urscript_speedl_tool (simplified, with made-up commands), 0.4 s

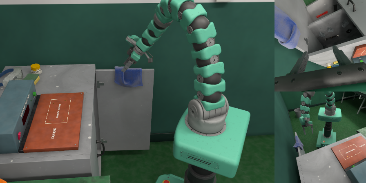R -55 783 1416, -59 81 6, -11 -1 -99, 70. Camera 1664, 1 56 83, 100 -2 0

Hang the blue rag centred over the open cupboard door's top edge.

halt
